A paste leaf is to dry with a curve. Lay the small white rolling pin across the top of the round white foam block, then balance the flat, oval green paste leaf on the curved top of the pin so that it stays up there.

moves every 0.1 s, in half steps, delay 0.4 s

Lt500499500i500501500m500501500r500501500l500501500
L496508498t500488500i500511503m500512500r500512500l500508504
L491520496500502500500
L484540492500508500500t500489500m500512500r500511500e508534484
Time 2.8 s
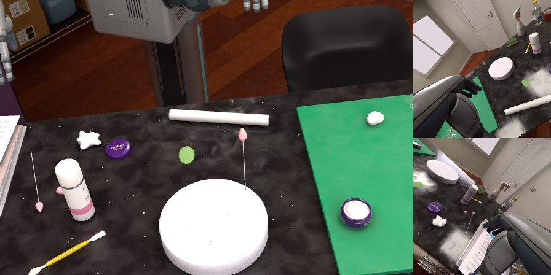C544 R383686510500600500510500401093t515490622i521603619m504605623r487605619l472601598e362653618 L510660517500600500490500600093t515510622i521397619m504395623r487394619l472398598e537683581

L475560488500516500500t500493500i500508502m500504500r500509500l500505502e512554479
L470578484500522500500i500506501m500505500r500504500l500505502e516564485
L467584480500526500500t500497500m500505500r500504500l500505502
L465586479500526500500t500498500
L463588480499528502500t500498500l501500500
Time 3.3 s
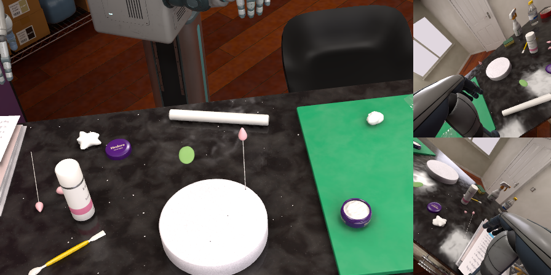C544 R383686510500600500510500401093t515490622i521603619m504605623r487605619l472601598e362653618 L506668515500600500496500600074t515497622i521408622m504408623r488408620l472407602e539690578

L461588480499528502500t500499500i500502500l500501500
L460588477502528501500t500491500i500506501m500503500
L460588477502526501500t500497500i500502500m500501500
L459588479499524502500t500500499i500498500m500499500l501502501
L464584483499518502500t500504500
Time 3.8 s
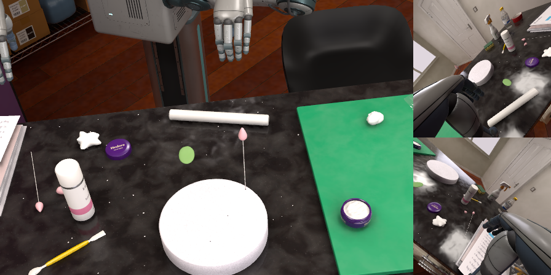C544 R383686510500600500510500401093t515490622i521603619m504605623r487605619l472601598e362653618 L496692510500600500521500598065t515493622i521413623m504413623r488412620l472411604e543705579

L469578486t500503500m500499500
L479560488l499499500
L485540493
L493524497
Ll500499500
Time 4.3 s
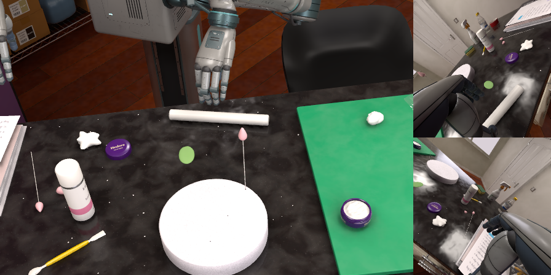C544 R383686510500600500510500401093t515490622i521603619m504605623r487605619l472601598e362653618 L486715504500600500538500592064t515492622i521413623m504413623r488412620l473414605e545712582

hold
hold
L501510498t500495500i500503500m500505500r500504500l500504501
L499524497
L499532497m500505500r500504500
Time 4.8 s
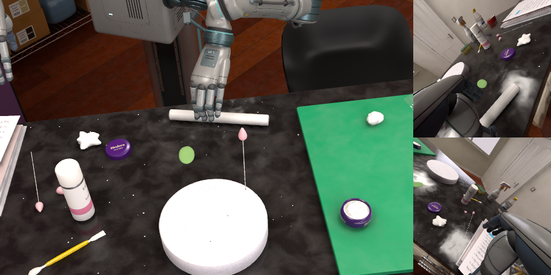C544 R383686510500600500510500401093t515490622i521603619m504605623r487605619l472601598e362653618 L484721503500600500538500592064t515492622i521413623m504413623r488412620l472412605e546713583

L500534500i500503500m500505500r500504500
L500530500t500499500i500504500m500505500r500504500
L500520500t500498500m500505500r500504500
L500510500t500497500i500503500m500506500r500505500l500496499
Lt500497500i500503500m500506500r500505500
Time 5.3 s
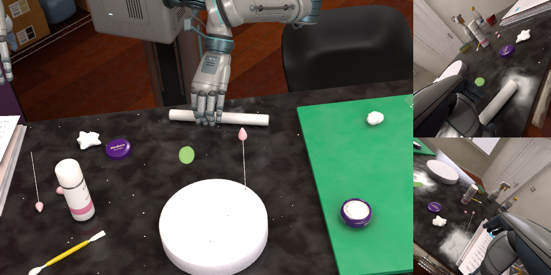C544 R383686510500600500510500401093t515490622i521603619m504605623r487605619l472601598e362653618 L484727503500600500538500592055t515487622i521416623m504419623r488416620l472416606e546715585

Lt500497500i500503500m500506500r500505500
Lt500497500i500503500m500506500r500506500
Lt500497500i500505500m500506500r500506500
Lt500497500i500506500m500506500r500506500
Lt500497500i500507500m500506500r500506500
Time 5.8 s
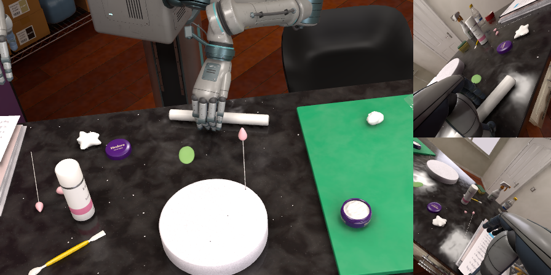C544 R383686510500600500510500401093t515490622i521603619m504605623r487605619l472601598e362653618 L484730503500600500538500592045t515484622i521421623m504427623r488423620l472413605e547716585

Lt500496500i500507500m500506500r500506500
Lt500495500i500507500m500506500r500506500
Lt499495500i500507500m500506500r500506500
Lt499495500i500507499m500506500r500506500
Lt500495500i500507499m500506500r500506500
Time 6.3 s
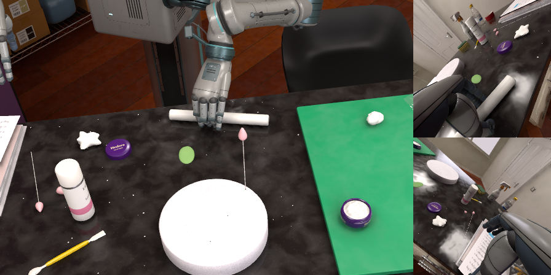C544 R383686510500600500510500401093t515490622i521603619m504605623r487605619l472601598e362653618 L484730503500600500538500592032t516480622i521430623m504436623r488433620l472412605e547716585

Lt500500499m500501499r500506500
Lt500494498i500501500m500502498r500505500
Lt501486496i500503499m500504498
Lt502479494i499506499m500506498
Lt502480494i499508498
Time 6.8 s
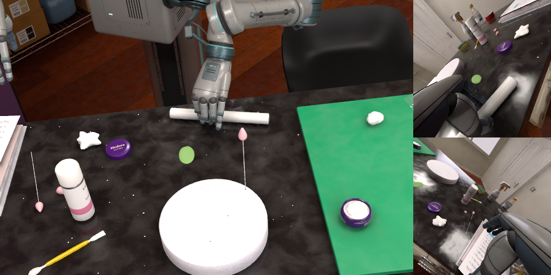C544 R383686510500600500510500401093t515490622i521603619m504605623r487605619l472601598e362653618 L484729503500600500538500592022t515477623i521438623m504442624r488441620l472412605e547716585

Li499510498m501508497r500504498
Lt501483495i500511497m501509496r500505498
L500498500t500483495
R500492500e500490500 L500492500r501503499e500492500
R500478500e500478500 L500478500e500478500
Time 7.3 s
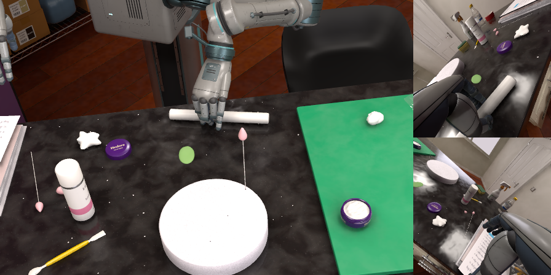C544 R383686510500600500510500401093t515490622i521603619m504605623r487605619l472601598e362653618 L484730503500600500538500592019t516473622i520437623m504441624r488444620l472412605e547716585

R500464500e500464500 L500464500e500464500
R499454502e500458500 L499452502e499456497
R500448500e503456499 L500444500e499452497
R500450500e503458499 L500448500e499454497
R500458500e500460500 L500458500e500460500
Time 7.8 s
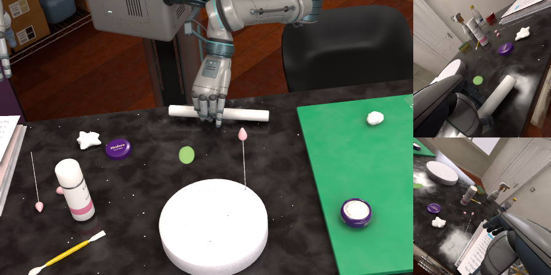C544 R383681510500600500510500401093t515490622i521603619m504605623r487605619l472601598e362649618 L484725503500600500538500592019t516474622i521438622m504442623r488445620l472412605e547712585

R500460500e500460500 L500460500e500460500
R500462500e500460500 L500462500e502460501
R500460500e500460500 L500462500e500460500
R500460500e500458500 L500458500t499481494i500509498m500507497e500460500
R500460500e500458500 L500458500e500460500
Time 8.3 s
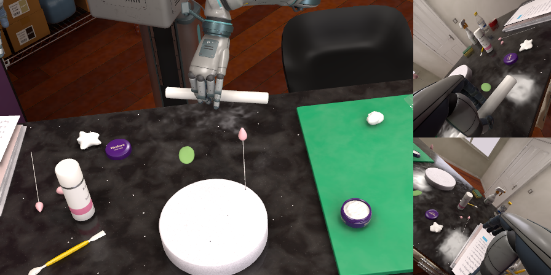C544 R383669510500600500510500401093t515490622i521603619m504605623r487605619l472601598e363640618 L484713503500600500538500592019t516474622i521438622m504442623r488445620l472412605e547702585

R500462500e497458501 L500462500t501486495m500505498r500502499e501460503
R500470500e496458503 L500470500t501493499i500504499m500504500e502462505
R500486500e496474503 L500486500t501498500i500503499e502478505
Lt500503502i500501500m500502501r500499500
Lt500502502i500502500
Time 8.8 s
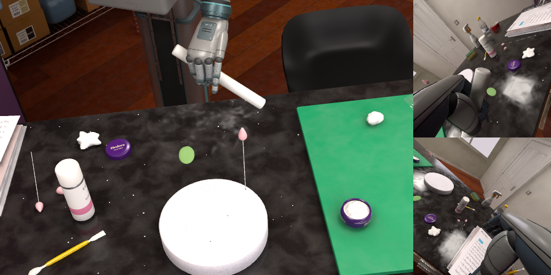C544 R383657510500600500510500401093t515490622i521603619m504605623r487605619l472601598e363626618 L484701503500600500538500592000t515458617i521446621m504449621r488447619l472412605e547689585

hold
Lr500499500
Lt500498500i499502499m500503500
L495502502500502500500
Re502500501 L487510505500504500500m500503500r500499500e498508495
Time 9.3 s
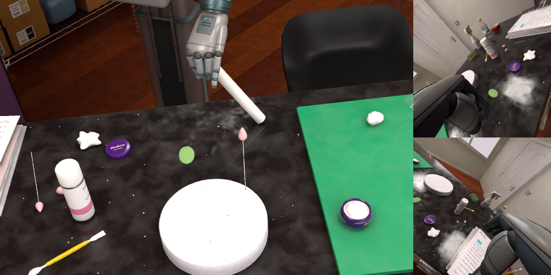C544 R383656510500600500510500401093t515490622i521603619m504605623r487605619l472601598e362623618 L484700503500600500538500592000t516459619i521447621m504451622r488446619l472412605e547686585

L478520505500506500500e494516493
Re502500501 L473526505500508500500e493524490
L475534506500508500500m500498499e494526493
L480540506500508500500e497526501
L489548504e499530506
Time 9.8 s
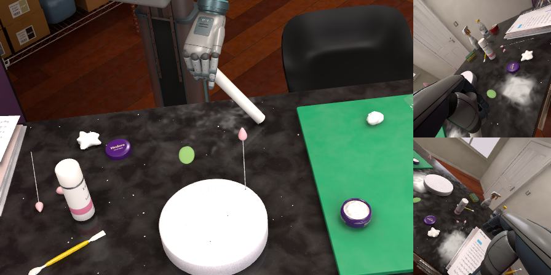C544 R383656510500600500510500401093t515490622i521603619m504605623r487605619l472601598e363623618 L482702504500600500541500591000t516459620i520447620m504453623r488445619l472412605e546688585

L495546502e498538508
L497548501500498500500m500504500e495546506
L497546501500496500500m500501500e492550507
L499548502500494500500e489552508
L500546500500494500500e487552509
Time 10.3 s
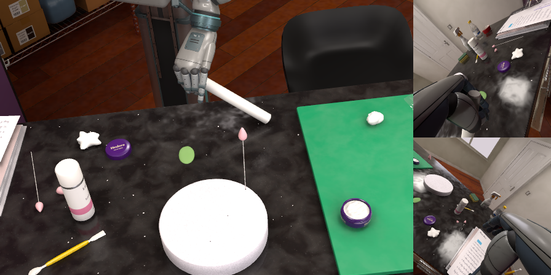C544 R383656510500600500510500401093t515490622i521603619m504605623r487605619l472601598e363623618 L477713505500600500545500589000t515459620i520447620m504451622r488445619l472412605e545696585

L500538500500494500500e488542508
L499530502t500498499i500503499e490530507
L499524502498498499500t500497499e494524508
L500518500498498499500e495518506
L500510500500498500500e496510503
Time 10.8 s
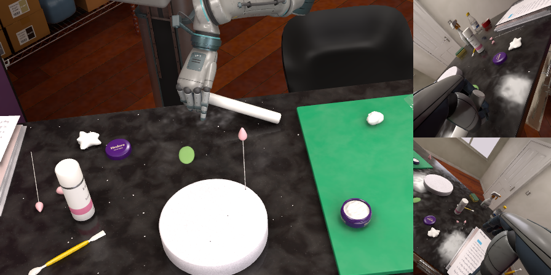C544 R383656510500600500510500401093t515490622i521603619m504605623r487605619l472601598e363623618 L477725505500600500541500591000t515459620i520447620m504451622r488445619l472412605e542709586

Lt501497499
hold
L500500500t501496498i500504499
hold
Lt500500499i501500500m500497500r499497501l500501500
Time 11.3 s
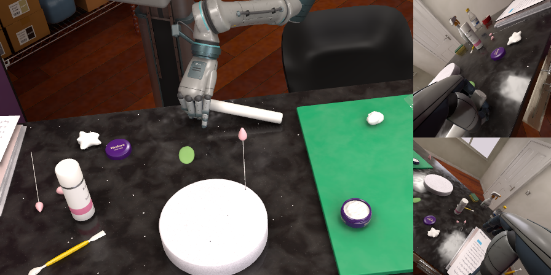C544 R383656510500600500510500401093t515490622i521603619m504605623r487605619l472601598e363623618 L477729505500600500540500592000t515458620i521447620m504451622r488445619l472412605e541713588

Lt500511502i500489503m500488502r499488501l500505501
Lt500521503i501476503m500479502r500484501l500507502
Lt500522503i499481502m500478501r499480500l501509502
Lt499516501i500485500r500488500l500505501
Lt499507500m500490499
hold
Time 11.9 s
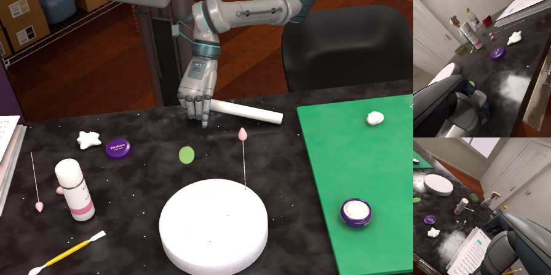C544 R383656510500600500510500401093t515490622i521603619m504605623r487605619l472601598e363623618 L477729505500600500540500592005t516463620i521442622m504445623r487438620l472415605e541713588

Li500499500l501501500
hold
hold
hold
hold
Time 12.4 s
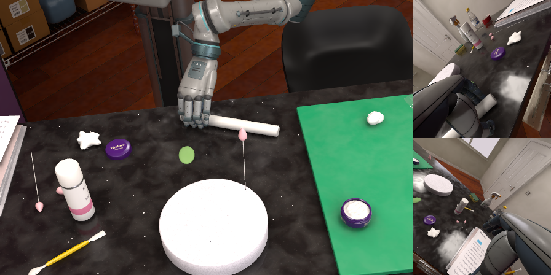C544 R383656510500600500510500401093t515490622i521603619m504605623r487605619l472601598e363623618 L477729505500600500540500592044t515482622i521423623m504423623r487423620l472421607e541713588

hold
hold
hold
hold
hold
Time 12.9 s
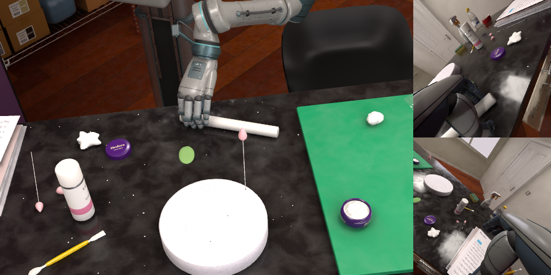C544 R383656510500600500510500401093t515490622i521603619m504605623r487605619l472601598e363623618 L477729505500600500540500592045t515482622i521423623m504423623r487423620l473422607e541713588

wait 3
L512500499
L526498497
L538496494500496500500
L544496492500490500500
L548498491500484500500
L548500491500480500500
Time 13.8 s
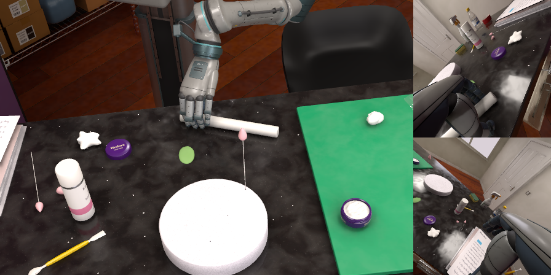C544 R383656510500600500510500401093t515490622i521603619m504605623r487605619l472601598e363623618 L479729505500600500540500592045t515482622i521423623m504423623r487423620l473422607e541714589

L544502492500482500500
L536504495500486500500
L521502497501492498500
L508500497
hold
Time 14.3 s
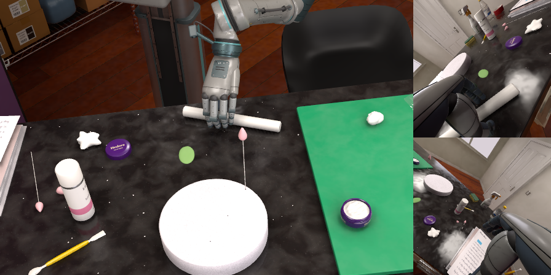C544 R383656510500600500510500401093t515490622i521603619m504605623r487605619l472601598e363623618 L491729503500600499528501596045t515482622i521423623m504423623r487423620l473422607e541716593

hold
hold
hold
hold
L503500504500508500500t500497500i500502500m500503500r500503500l500507501
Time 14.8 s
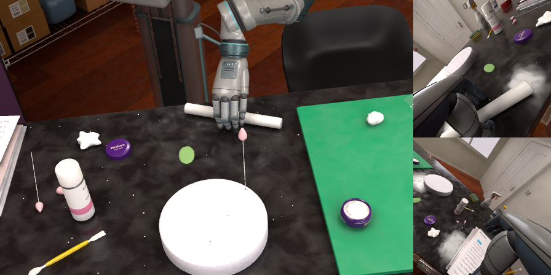C544 R383656510500600500510500401093t515490622i521603619m504605623r487605619l472601598e363623618 L494729502500600500523500597045t515482622i521423623m504423623r487423620l473422607e542716594

L506500507500518500500t500494500i500505500m500505500r500506500l499511501
L507500510500522500500m500505500r500506500
L507500508499520502500t500495500i500505500m500505500r500507500l500507500
Lt500496500i500505500m500505500r500507500l500506500
Lt500496500i500505500m500505500r500507500
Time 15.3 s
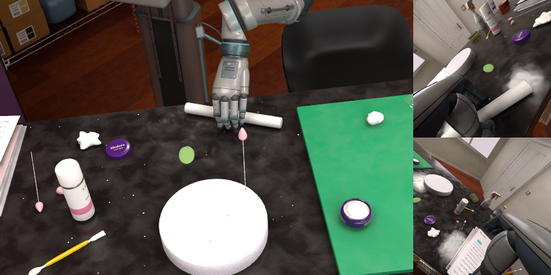C544 R383656510500600500510500401093t515490622i521603619m504605623r487605619l472601598e363623618 L495729503501600500527500596042t515481622i521424623m504424623r487424620l473426607e542716594

Lt500495500i500505500m500505500r500507500l500504500
Lt500495500i500505500m500505500r500507500l500505500
Lt500495500i500505500m500505500r500507499
Lt500500499i500505500m500505500r500502499l500505500
Li500501500m500505500l501506499
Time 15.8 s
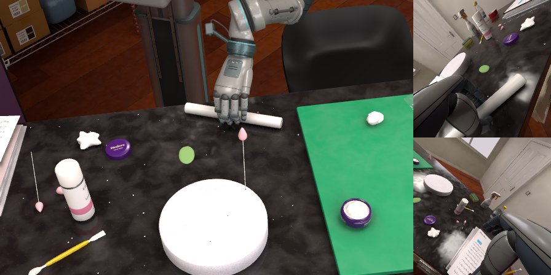C544 R383656510500600500510500401093t515490622i521603619m504605623r487605619l472601598e363623618 L496729504500600500538501593026t515473622i521432623m504433623r487436620l472437608e541718596

Lt500496499i500501500m500501500r501502499l500502500
Lt501483496i500506499m500502499l501497500
Lt503473491i499513497m500505497r501503499
Lt504467486i499517495m501508496r500504499
Lt503469486i499518495m501509496r500505498l500499500
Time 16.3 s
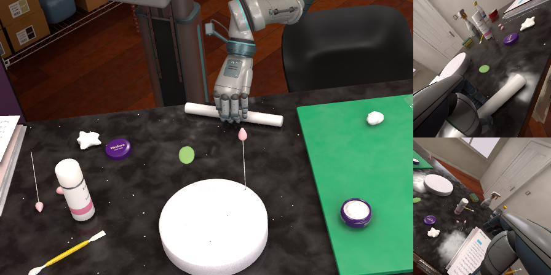C544 R383656510500600500510500401093t515490622i521603619m504605623r487605619l472601598e363623618 L496729504500600500538501593022t515474622i521436623m504438624r487439619l472445607e541718596

L500498500m501509496l500501500
L500492500i499519494m500510496
L500484500
L498472499
L497466496e511470485
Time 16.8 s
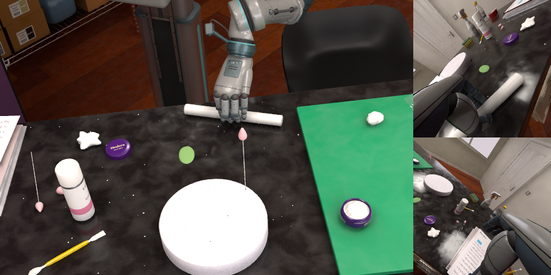C544 R383656510500600500510500401093t515490622i521603619m504605623r487605619l472601598e363623618 L496729504500600500538500593018t516470622i521437623m504438623r487440619l473441608e541718596

L496470494e511466485
L498478495e508472488
L500488496
hold
Lt501470487r501503499
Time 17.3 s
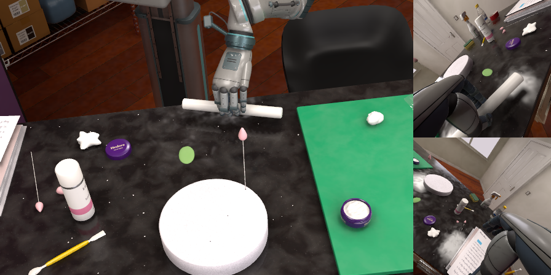C544 R383656510500600500510500401093t515490622i521603619m504605623r487605619l472601598e363623618 L495723503500600500538500593018t516470622i520436623m504438623r487440619l473442608e543713593

hold
L497498501501502498500
L496488498e506482496
L494476495500504500500e509470491
L485464489500506500500e511450481
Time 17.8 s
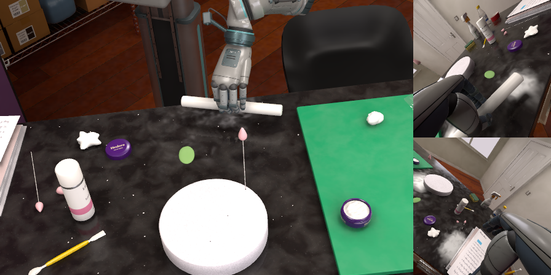C544 R383656510500600500510500401093t515490622i521603619m504605623r487605619l472601598e363623618 L495721503500600500537501593018t516470622i520436623m504438623r487440619l473442608e544711593

L474456479500510500500e511432472
L460456464500516500500e505410460
L449460448500520500500e497390450
L443472438500516500500
L439478432499508502500
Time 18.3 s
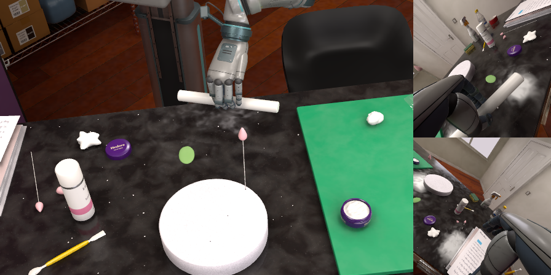C544 R383656510500600500510500401093t515490622i521603619m504605623r487605619l472601598e363623618 L493715501500600500541500591018t516470622i520436623m504438623r488440619l473442608e545704590

L447484433497498501500
L454490437497490501500t500471487e458440454
L462492449497490501500e463482456
L472496465497494501500e477520465
L489500477497494501500e488540474
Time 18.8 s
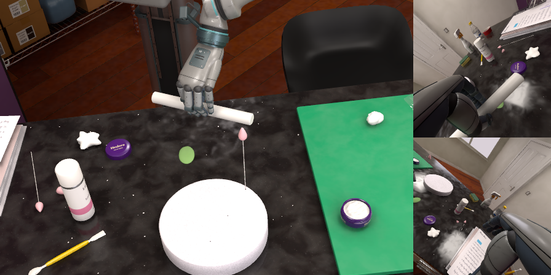C544 R383656510500600500510500401093t515490622i521603619m504605623r487605619l472601598e363623618 L478706484501600500551500586018t516470622i520436623m504438623r488440619l473442608e540672574

L495498482497492501500e490540480
L493496481497492501500e489540482
L489496482497494501500e482532476
L489498482499494502500e484524482
L489496482499494502500e482520481
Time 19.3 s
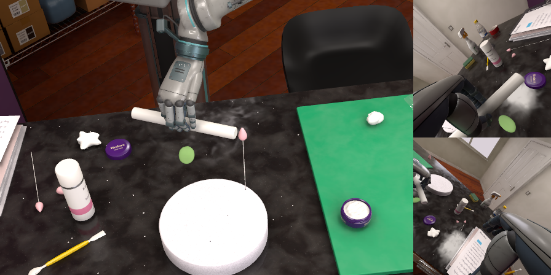C544 R383656510500600500510500401093t515490622i521603619m504605623r487605619l472601598e363623618 L471706474500600499545501589018t515470622i520436623m504438623r488439619l473442608e533675565

L489496482500494500500e481522480
Re498500499 L481496465498490499500e464526468
Re500500500 L470496437497482501500e434534452
L465500418497480501500e417526446
L467504410497480501500e409510449
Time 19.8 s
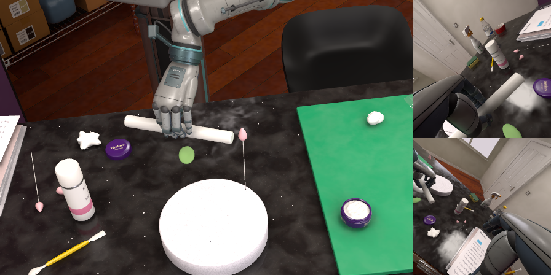C544 R383656510500600500510500401093t515490622i521603619m504605623r487605619l472601598e363623618 L469705469500600498540502592018t515470622i520436623m504438623r488439619l473442608e528682559

L480504409496484500500e415492460
L497506408494488499500
L519510416494490499500
L538518427496490500500
L550522448496494500500
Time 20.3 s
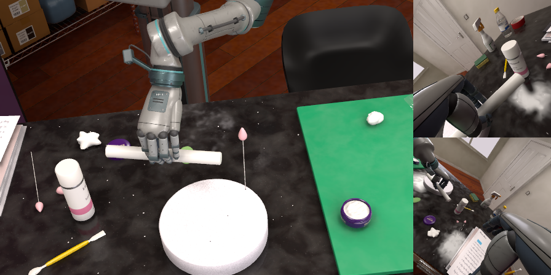C544 R383656510500600500510500401093t515490622i521603619m504605623r487605619l472601598e363623618 L462706448499600497524503597018t515470622i520436623m504438623r488439619l473442608e507686546

L554522470
L550520483
L536516495
L525514498
L518512499
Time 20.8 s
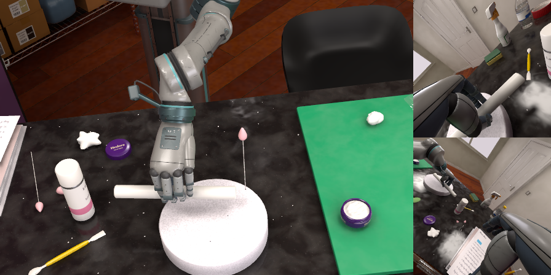C544 R383656510500600500510500401093t515490622i521603619m504605623r487605619l472601598e363623618 L472712432499600495518505598018t515470622i520436623m504438623r488439619l473442608e492682542

L512510499
hold
hold
hold
hold
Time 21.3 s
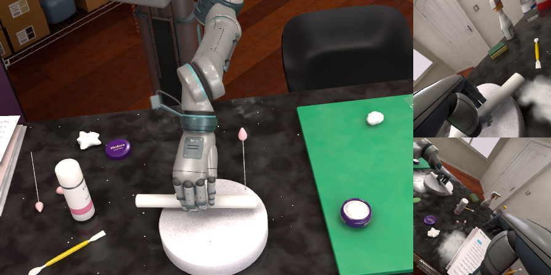C544 R383656510500600500510500401093t515490622i521603619m504605623r487605619l472601598e363623618 L478716431499600494518506598018t515470622i520436623m504438623r488439619l473442608e494684542

hold
L502504501
L504508502t500471488
L504510500
L504510500
L502508501
L502506501
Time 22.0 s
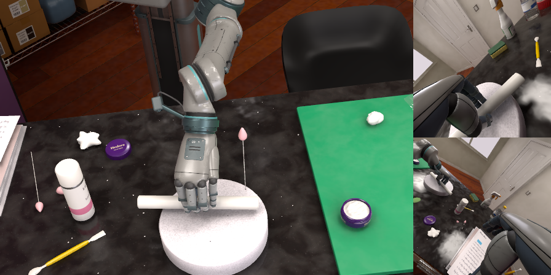C544 R383656510500600500510500401093t515490622i521603619m504605623r487605619l472601598e363623618 L479717431499600494518506598018t515470622i520436623m504438623r488439619l473442608e495684542

L500506500
L500506500
L500506500
L500500500
hold
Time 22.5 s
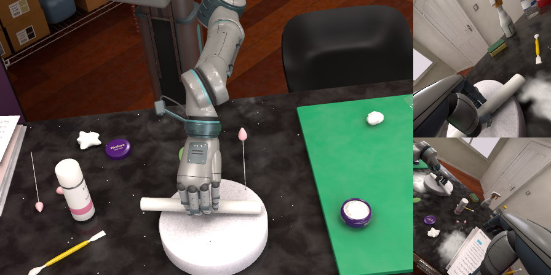C544 R383656510500600500510500401093t515490622i521603619m504605623r487605619l472601598e363623618 L479719431499600494518506598018t514471622i520437623m504438623r488439619l473442608e496685542

hold
hold
hold
hold
Lt500483495i500510498m501505498r500502499
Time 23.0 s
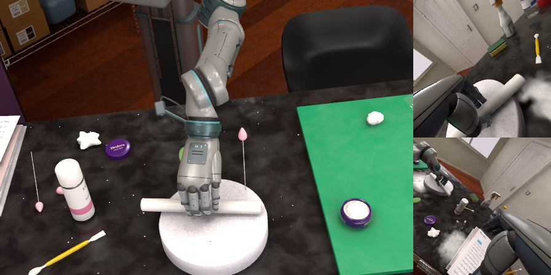C544 R383656510500600500510500401093t515490622i521603619m504605623r487605619l472601598e363623618 L479719431499600494518506598018t514471622i520437623m504438623r488439619l473442608e496686542

Lt500498500i500501500m500501500r500501500
Lt500502500i500498500m500498500r500498500l500498500
Lt500503499i500496500m500496500r500496500l500496500
Lt500508499i500489501m500491500r500489500l501491500
Lt501513499i500485500m500486500r500485500l500482499
Lt501509500i500490500m500489500r500489500
Lt501504500i500496499r500493500
Lt500499500m500499500l500497500
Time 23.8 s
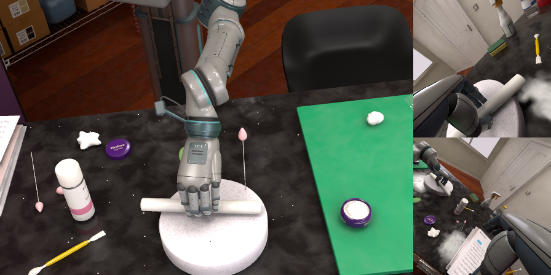C544 R383656510500600500510500401093t515490622i521603619m504605623r487605619l472601598e363623618 L479719431499600494518506598024t514474622i520434623m504435623r487436619l473439608e496686542

hold
hold
Ll500498500
hold
hold
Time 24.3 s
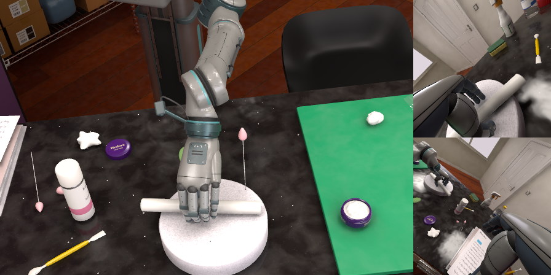C544 R383656510500600500510500401093t515490622i521603619m504605623r487605619l472601598e363623618 L479719431499600494518506598045t515483622i520423623m504423623r487423619l473422607e496686542

L500496500
L499488502
L499476502
L501464503
L500460504
L501466503
L501478503
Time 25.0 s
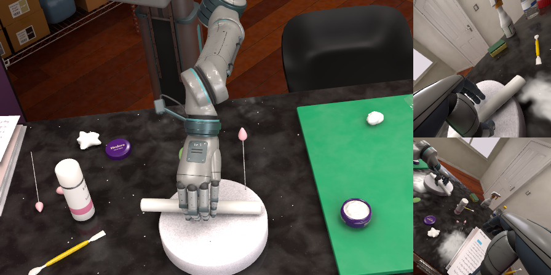C544 R383656510500600500510500401093t515490622i521603619m504605623r487605619l472601598e363623618 L479718431499600494518506598044t515482622i520423623m504423623r487422619l473421607e496685542

hold
L500498500
hold
hold
Li500499500
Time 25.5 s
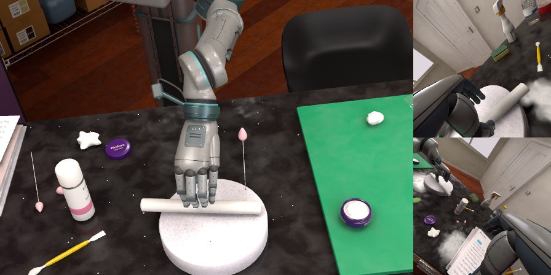C544 R383656510500600500510500401093t515490622i521603619m504605623r487605619l472601598e363623618 L479709432499600494518506598044t515482622i520423623m504423623r487422619l473421607e496681542

Lt500505501i499493500m500507497r500504499l500501500
Lt500515502i498484499m501521490r500517495l502511501
Lt500523501i496478497m502535474r502534481l505532492
Lt500523499i496481496m502530473r503539466l508541477
Lm502520475r504527467l508535464
Lm501507487r504513477l506517473
Lm500504493r500503494l502504485
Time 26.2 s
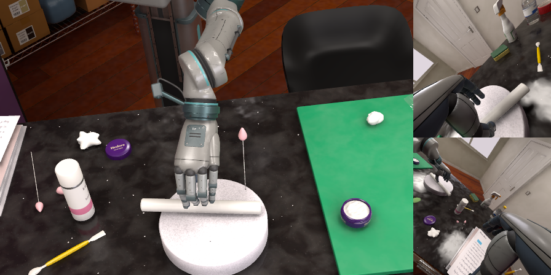C544 R383656510500600500510500401093t515490622i521603619m504605623r487605619l472601598e363623618 L479709432499600494518506598052t515491623i519412623m504436618r487432617l473426608e495681542

Lm500502496r500501497l501501494
L501498503501504498500t500489500i499510503r500502496
L498496510500512496500t500488500
L495494520497524492500t500489500i499511503l501500499
L495492531495538487500t500492497i500509496
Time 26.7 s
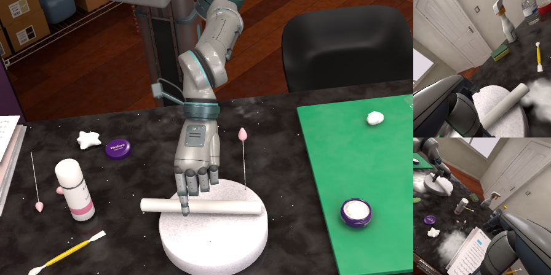C544 R383656510500600500510500401093t515490622i521603619m504605623r487605619l472601598e363623618 L479709432499600494518506598065t515510622i516397619m506462589r492467582l481467575e495681542

L493488539496550485500t500489489i500512487
L490488544496558480500t500489487i501512483
L490488546495562478500t501489487i502510486
L490490544495564478500t502489491i502510494
L491492542494566480500t502489494i502510498
